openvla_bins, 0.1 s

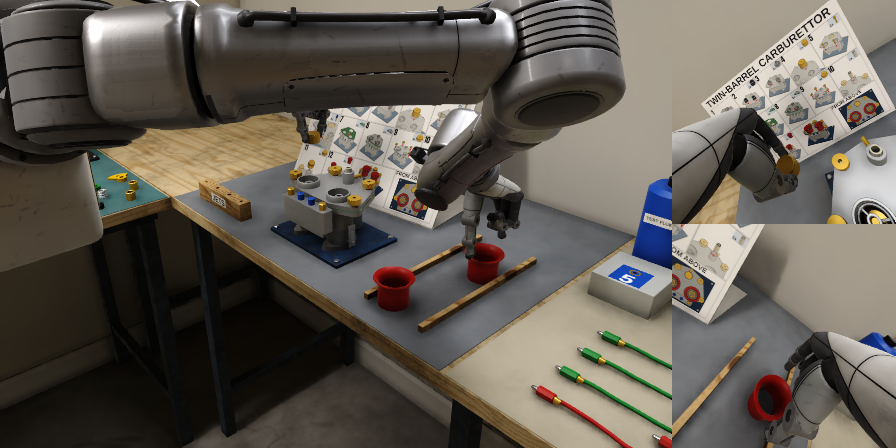R 256 27 973, 2 89 45, 76 -31 58, 55, tips 11 2 134, 16 99 136, 6 47 80, -11 43 71. L -49 -188 1182, 2 89 45, -61 36 -70, 13, tips 15 -31 134, 17 -72 135, 7 -49 67, -11 -46 60. Base. Camera 537, -2 -89 -45

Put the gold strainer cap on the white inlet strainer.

128 128 128 128 128 128 134 128 128 128 128 128 128 128 128 128 128 128 128 139 135 115 128 126 127 0 128 128 128 128 128 128 128 128 128 128 128 128 128 128 128
